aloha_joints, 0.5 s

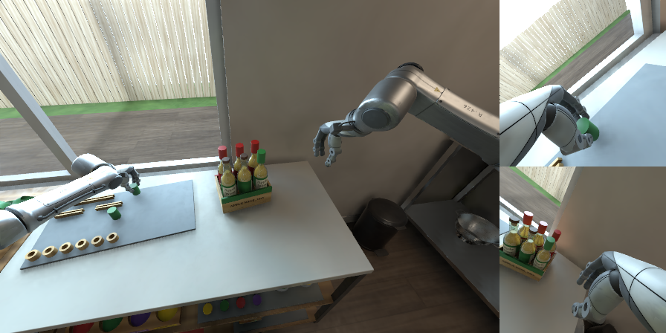R joints 60 66 -37 110 -114 82 -138, 605 -219 1132, 0 0 -100, 98 18 0, 35, tips 14 25 134, 26 76 136, 7 77 135, -11 44 71. L joints 38 62 -49 77 55 -42 32, 725 527 867, 0 0 -100, -100 -7 0, 26, tips 15 -30 134, 26 -71 135, 7 -72 135, -11 -44 62. Torso joints 779. Base. Camera 142 2 1487, 76 1 -65, 1 -100 0
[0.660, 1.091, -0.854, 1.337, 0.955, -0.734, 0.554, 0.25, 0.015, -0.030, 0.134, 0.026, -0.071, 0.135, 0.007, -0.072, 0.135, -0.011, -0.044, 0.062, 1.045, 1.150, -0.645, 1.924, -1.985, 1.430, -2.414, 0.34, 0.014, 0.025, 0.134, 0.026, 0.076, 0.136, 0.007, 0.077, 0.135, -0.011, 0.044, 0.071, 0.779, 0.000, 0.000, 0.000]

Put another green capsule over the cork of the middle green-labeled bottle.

[0.747, 1.194, -0.842, 1.583, 0.993, -0.904, 0.631, 0.11, 0.016, -0.044, 0.131, 0.025, -0.063, 0.133, 0.007, -0.067, 0.133, -0.011, -0.047, 0.060, 1.043, 1.149, -0.646, 1.924, -1.987, 1.428, -2.414, 0.34, 0.014, 0.025, 0.134, 0.026, 0.076, 0.136, 0.007, 0.077, 0.135, -0.011, 0.044, 0.071, 0.780, 0.000, 0.000, 0.000]
